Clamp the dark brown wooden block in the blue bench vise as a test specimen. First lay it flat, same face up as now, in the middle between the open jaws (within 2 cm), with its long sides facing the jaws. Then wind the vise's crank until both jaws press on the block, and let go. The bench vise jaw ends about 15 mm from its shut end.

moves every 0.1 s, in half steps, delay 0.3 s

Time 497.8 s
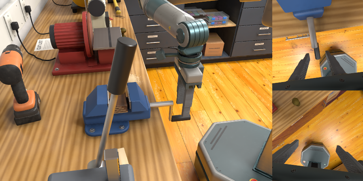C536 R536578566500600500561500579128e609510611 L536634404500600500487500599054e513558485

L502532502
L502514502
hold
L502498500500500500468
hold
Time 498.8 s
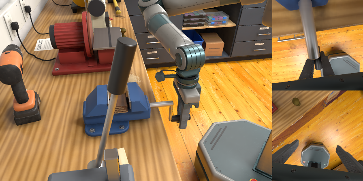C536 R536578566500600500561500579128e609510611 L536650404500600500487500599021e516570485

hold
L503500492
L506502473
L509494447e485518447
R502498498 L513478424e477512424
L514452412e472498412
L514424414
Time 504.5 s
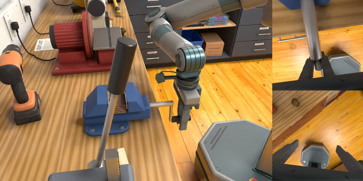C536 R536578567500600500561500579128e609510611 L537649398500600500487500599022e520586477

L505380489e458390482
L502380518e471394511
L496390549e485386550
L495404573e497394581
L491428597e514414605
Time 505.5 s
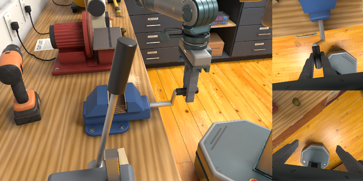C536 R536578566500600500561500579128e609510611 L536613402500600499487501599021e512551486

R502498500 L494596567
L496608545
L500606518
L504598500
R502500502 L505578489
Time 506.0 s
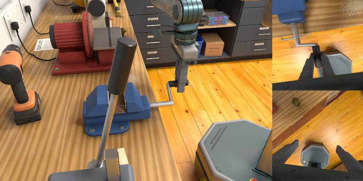C536 R536578566500600500561500579128e608510611 L534623420500600499487501599022e523558504

R502500504 L505560489
L504540496
hold
R502498500
hold
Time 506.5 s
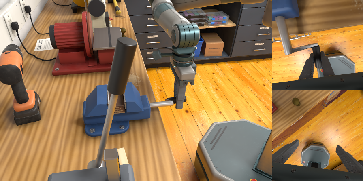C536 R536578566500600500561500579128e609510611 L534641418500600499487501599021e526572502

hold
hold
L501510506502500500492
L502514504
L502516500
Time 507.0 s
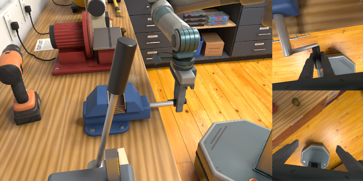C536 R536578566500600500561500579128e609510611 L534642417500600499487501599022e525573502

L502520498
L504520496
L503520494
L503520492
L503520492
L503520490
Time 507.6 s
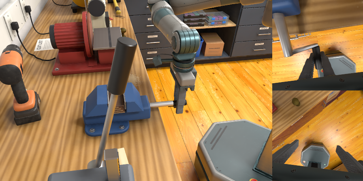C536 R536578566500600500561500579128e609510611 L534643417500600499487501599022e525574500

L503518488
L505520486
L504520484
L504520480
L504520478
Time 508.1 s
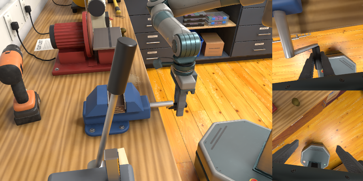C536 R536578567500600500561500579128e609510611 L535645415500600500487500599022e524576498

R502498496 L506520473
R499498494 L502500496500500500500
hold
hold
R504496498 L502498498
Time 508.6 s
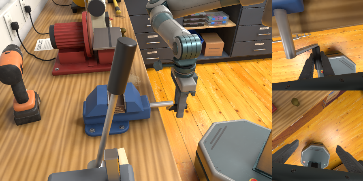C536 R537578567500600500561500579128e609510611 L535646414499600501487499599021e523577496

R504498502 L502498496
hold
L502498500500500500500
hold
hold
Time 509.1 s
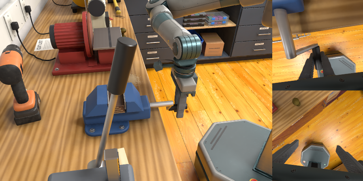C536 R536578566500600500561500579128e608510611 L535646414499600502487498599021e524576496

hold
L502498500500500500518
hold
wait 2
R504498500 L504498500500500500504
L504490498
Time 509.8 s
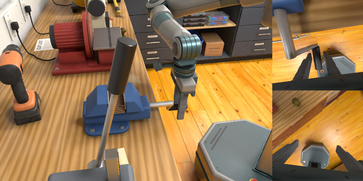C536 R536578566500600500561500579128e609510611 L535646414499600502487498599039e524576497

L506478495500500500509
L508454495
L510430499500500500513
L514404501
L516388501500500500512
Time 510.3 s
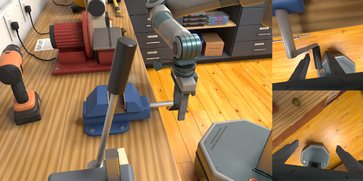C536 R536578566500600500561500579128e609510611 L535645414499600502487498599052e523575496

L518378500
L518376500500500500509
L518382500
L518394500500500500504
L514418501
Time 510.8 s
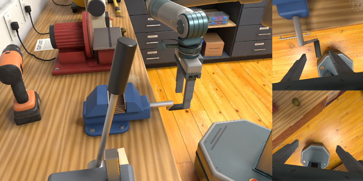C536 R536578566500600500561500579128e609510611 L537627414499600501487499599077e518563495

L510442501
L506468499
hold
L504494500
hold
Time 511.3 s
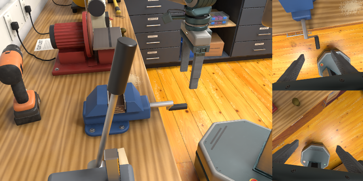C536 R536578566500600500561500579128e609510611 L539606414499600501487499599090e515547492

hold
hold
hold
hold
hold
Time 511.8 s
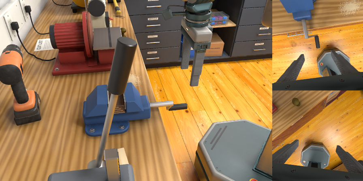C536 R536578566500600500561500579128e609510611 L540605414499600501487499599090e514547492

hold
hold
hold
hold
hold
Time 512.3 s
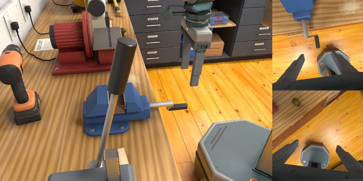C536 R536578566500600500561500579128e609510611 L540605414499600501487499599090e514547492

done
